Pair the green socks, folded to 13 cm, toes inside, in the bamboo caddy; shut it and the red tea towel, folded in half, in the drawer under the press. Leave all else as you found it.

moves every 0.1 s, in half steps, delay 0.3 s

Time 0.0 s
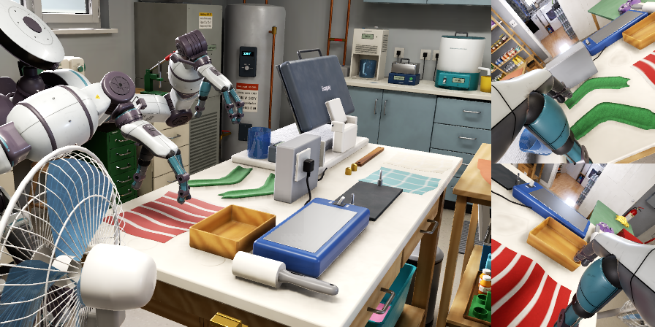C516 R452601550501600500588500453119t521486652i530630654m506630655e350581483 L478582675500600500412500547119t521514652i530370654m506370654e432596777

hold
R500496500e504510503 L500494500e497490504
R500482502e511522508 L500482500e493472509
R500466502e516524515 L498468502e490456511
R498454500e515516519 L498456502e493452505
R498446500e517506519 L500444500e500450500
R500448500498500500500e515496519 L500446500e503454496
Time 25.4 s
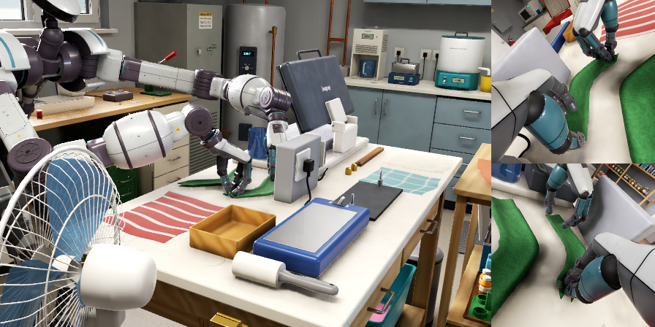C516 R495625622501600501596498529000t522547654i531563655m506560654e365601582 L526623660500600498485502599044t521474653i530410654m506410655e463571781

hold
hold
L502508500e500498502
L502512500e500498502
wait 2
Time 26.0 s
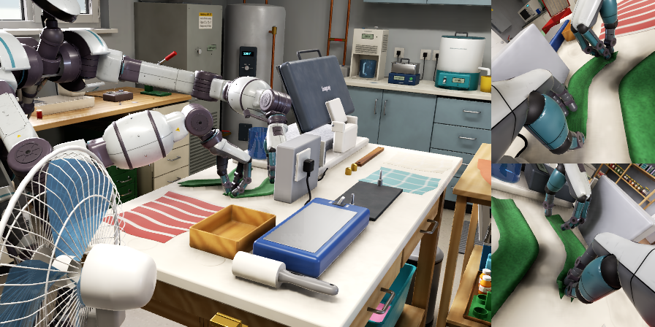C516 R495625622501600501596498529000t522547654i531563655m506560654e365601582 L526625660500600498485502599044t521474653i530410654m506410655e463572781

L502512498t500498500i500501500m500502500
L501512496t500495500i500504500m500505500
L501512494m500505500
L503512492i500504500m500505500
L503512492t500495500i500504500m500505500
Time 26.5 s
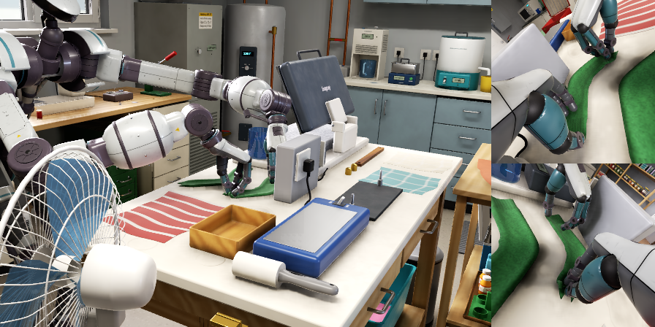C516 R495625622502600501596498529000t522547654i531563655m506560654e365601582 L526625660500600498485502599044t521474653i530410654m506410655e463571781

L503512492t500495500i500504500m500505500
L503512492i500504500m500505500
L503512492t500494500i500504500m500505500
L501512492t500493500i500504500m500505500
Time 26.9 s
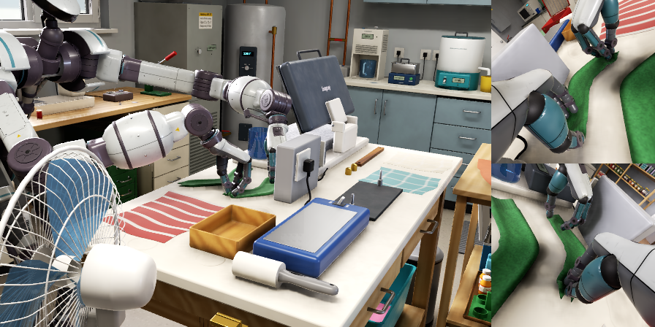C516 R495625622502600501596498529000t522547654i531563655m506560654e365601582 L526625659500600499485501599037t521473653i530415654m506416655e463571779

L501512492t500493500i500504501m500505500
L501512492t500492499i500504500m500505500
L501512492t500491499i500505500m500505500
L501512492i500506500m500506500
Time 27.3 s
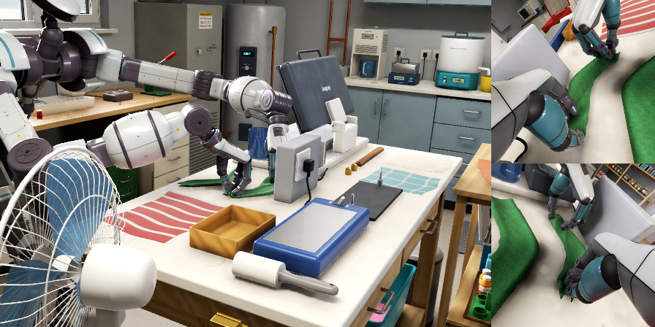C516 R495625622502600501596498529000t522547654i531563655m506560654e365601582 L527625657500600499485501599029t521471654i530420654m506422655e463571778

L503512492t501494500m500506500
L503512494t501494500i500505500m500506500
L503512494t500494500i500506500m500506500
L501512494t500493500i500506500m500506500
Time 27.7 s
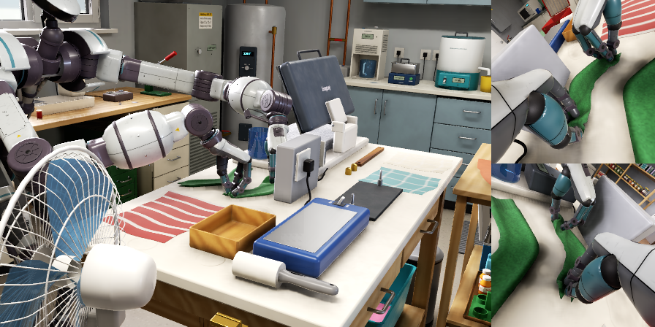C516 R495625622502600501596498529000t522547654i531563655m506560654e365601582 L527625656500600498485502599016t521463653i530426655m506429655e464571777

L501512494t500492500i500506500m500506500
Lt501492499i500506499
L502514498t501491499i500505499
Lt501490499m500501499
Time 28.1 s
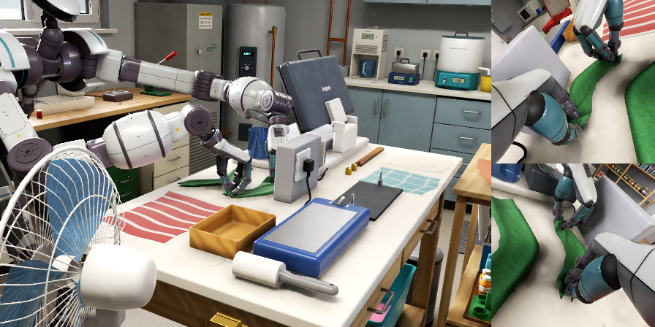C516 R495625622502600501596498529000t522547654i531563655m506560654e365601582 L527625655500600498485502599004t521459654i530433655m506436655e464571776

Lt501489497i500505498m500503498
Lt502477492i499514495m501506496
Lt504467487i498521491m501510495
Lt504465486i498523490m501510495
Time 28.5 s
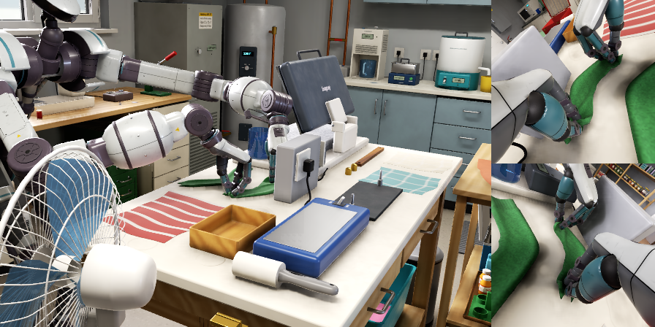C516 R495625622502600501596498529000t522547654i531563655m506560654e365601582 L527625655500600498485502599000t521456655i530436655m506439655e464571775

Lm501510495
Li497520491
hold
hold
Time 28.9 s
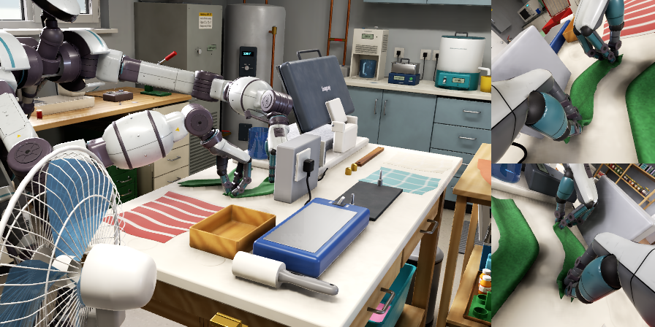C516 R495625622502600501596498529000t522547654i531563655m506560654e365601582 L527625654500600498485502599000t521455655i531439654m506440654e464571775

hold
R502498500 L500502498
R500488500 L498490500
R500480502 L498480500
R498474502 L498472502
R498474502 L498470502
R498478500 L498474502e504482503
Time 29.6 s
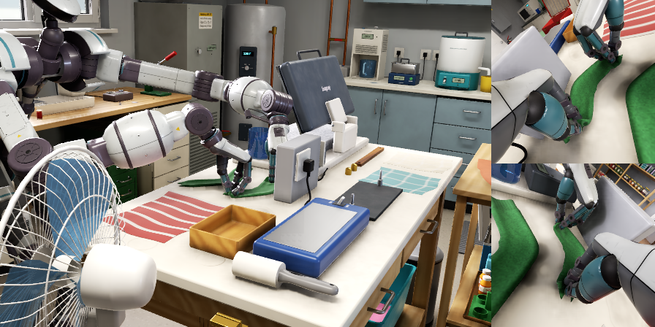C516 R495624622501600501596498529000t522547654i531563655m506560654e365601582 L527625654500600498485502599000t521455655i531438655m507440655e464571776

L500486500
R500498500 L500496500
hold
R500500500 L500500500
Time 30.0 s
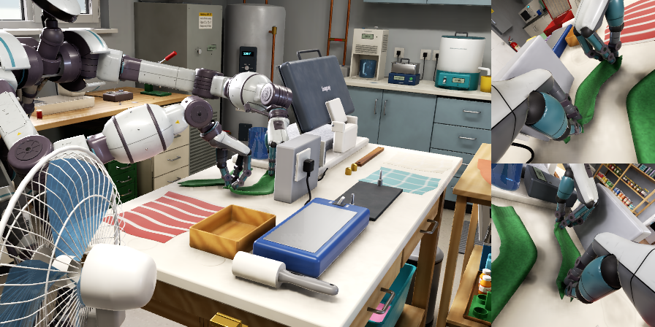C516 R495619622502600501596498529000t522547654i531563655m506560654e366599582 L526619655500600498485502599000t521455655i531438655m507440655e464568777

hold
hold
hold
R500500498 L498502498
hold
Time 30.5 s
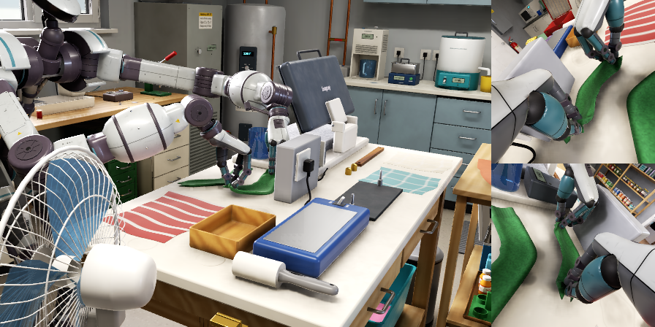C516 R495618622502600501596498529000t522547654i531563655m506560654e366598582 L527618655500600498485502599000t521455655i531438655m507440655e464568777

hold
hold
hold
hold
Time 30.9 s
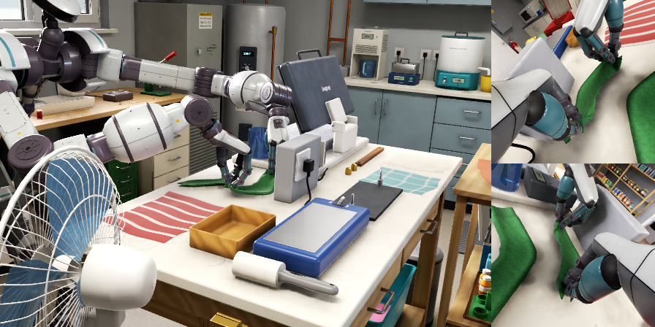C516 R495618622502600501596498529000t522547654i531563655m506560654e366598582 L526618654500600498485502599000t521455655i531438655m507440655e464568777

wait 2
R493484505 L495484503
R484466510 L489466508
R473452518 L479454519500502500500
R463456529 L469458528
R452472537500502500500 L460470534500504500500
R445490542500502502500 L453484539500506502500e490492555
R441504544500502502500 L451500543500508502500e487496559
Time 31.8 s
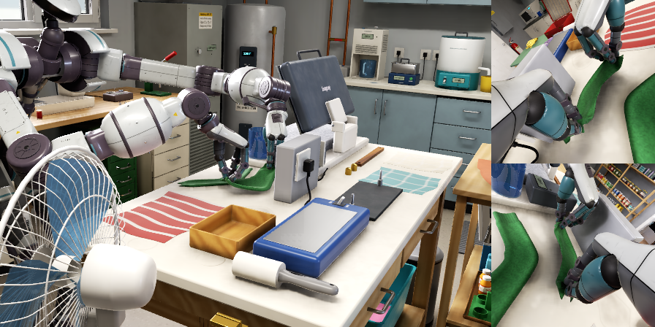C516 R492612624502600501596498529000t522547654i531563655m506560654e365597580 L524613656500600498486502599000t521455655i531438655m507440655e464566780

R443510544e472512488 L451508541500508502500e485500556
R450512537500502502500 L458512534500506502500
R464508525 L470508526500504502500
R479506515502500502500 L484506514
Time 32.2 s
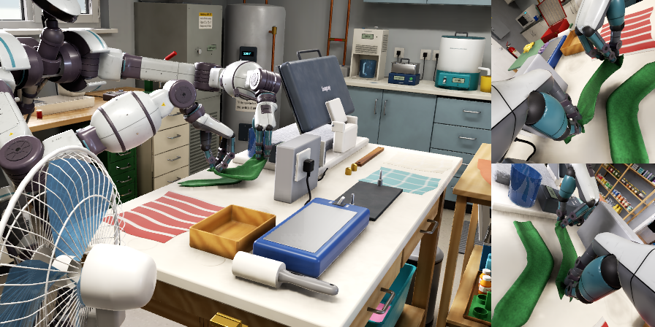C516 R481609632502600500596498528000t522547654i531563655m506560654e361599578 L515609664501600498490502599000t521455655i531438655m507440655e462564791

hold
hold
hold
hold
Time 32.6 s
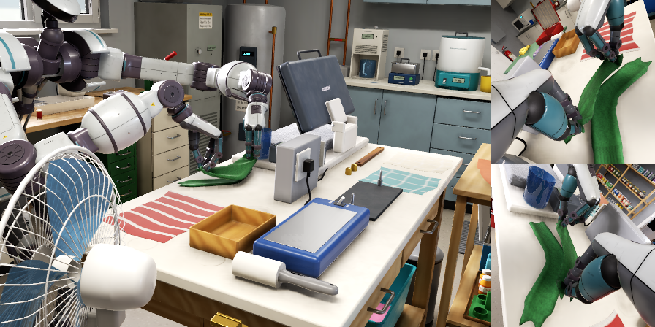C516 R472611638502600500596498527000t522547654i531563655m506560654e357601576 L508610670500600498493502600000t521455655i531438655m507440655e459565799

hold
hold
hold
R487514506 L489514506
R472526514 L476528512
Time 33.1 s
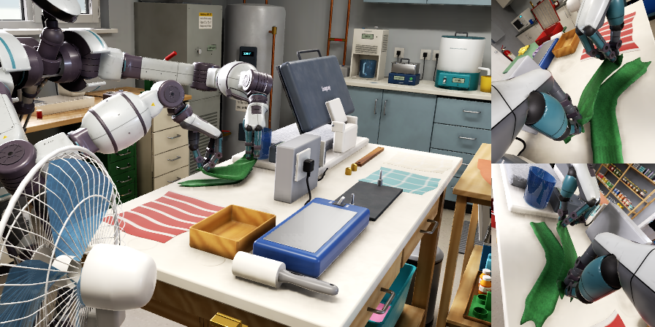C516 R472611638501600501596499527000t522547654i531563655m506560654e357601576 L508611670500600498493502600000t521455655i531438655m507440655e459565799

R461536518 L467538517
R459536518 L469536518
R463536517 L474536514
R472536512 L478534511
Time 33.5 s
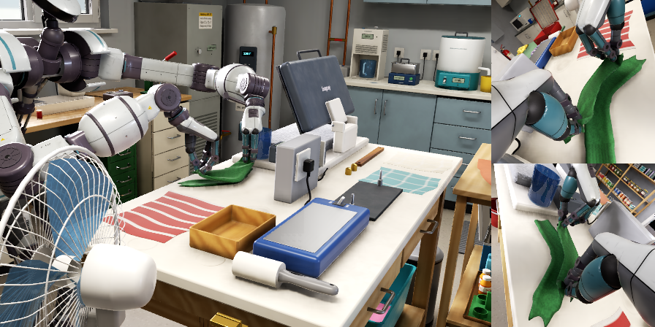C516 R470613639501600501596499527000t522547654i531563655m506560654e355603576 L505614671499600498493502600000t521455655i531438655m507440655e458566801

R480534509 L484532510
R487530508 L489528508
R493516505 L493516503e500498502
hold
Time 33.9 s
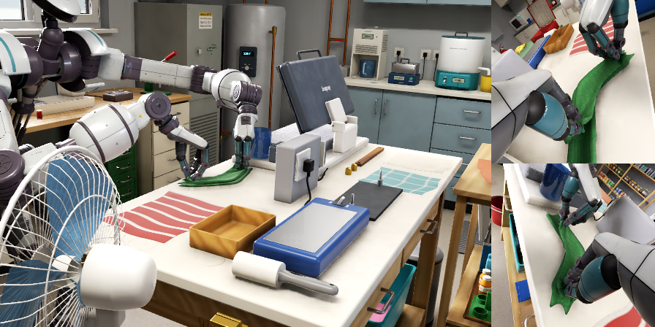C516 R462621643501600500596498527000t522547654i531563655m506560654e348608575 L499621674500600498493502600000t521455655i531438655m507440655e456569806

hold
hold
hold
hold
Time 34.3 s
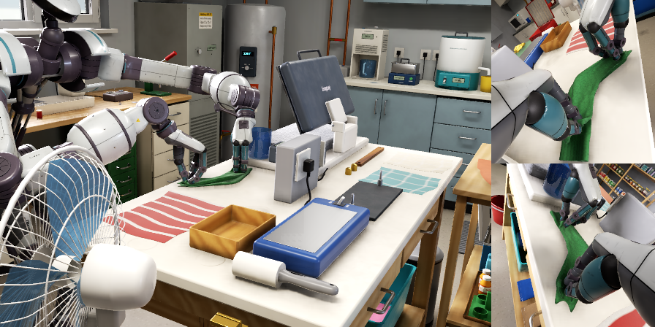C516 R460624644501600501596499527000t522547654i531563655m506560654e346610575 L498625675499600498493502600000t521455655i531438655m507440655e455569807

L500500500
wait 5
Lt502477491i498511495m499501497
Lt501498497i499492500m499487500
Lt500513498i499485499m499482500
Lt500517499i499480500m500477501
Lt500517500i499480499
Lt500507501i500490500m500492500
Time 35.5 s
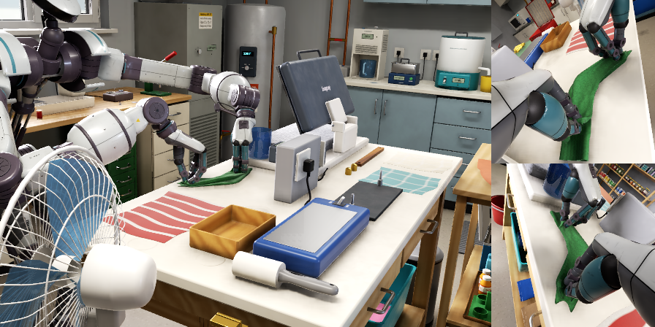C516 R460624644501600501596499527000t522547654i531563655m506560654e346610575 L498625675499600498493502600000t521454654i531435655m506437654e455569807

Lt500501501i500497500
hold
hold
hold
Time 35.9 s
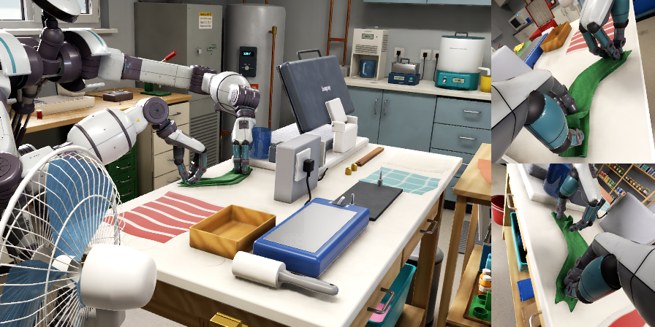C516 R460624644501600501596499527000t522547654i531563655m506560654e346610575 L498625675499600498493502600036t521470653i530414654m506414655e455569807

hold
R502500500
R512488504497494504500
R525472508497488508500 L500496500
R538462514495482509500 L502478500
R546462517495480509500 L499458504
